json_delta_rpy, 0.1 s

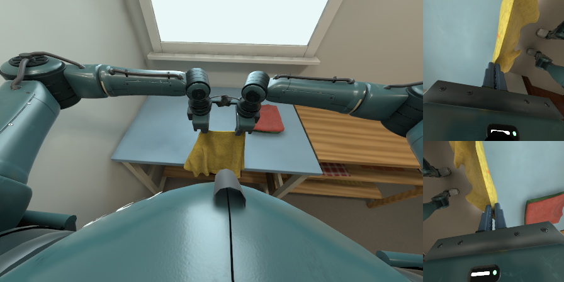R 475 -63 211, 17 6 -98, 98 5 17, 7. L 470 65 215, 18 -3 -98, -98 -4 -17, 2. Base. Head 5 52. Camera 104 7 614, 61 5 -79, 9 -100 0

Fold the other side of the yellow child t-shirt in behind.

{"right": {"position": {"x": 2.3, "y": -0.1, "z": -0.4}, "grip": 0.07}, "left": {"position": {"x": 2.4, "y": 0.5, "z": -0.1}, "grip": 0.00}}
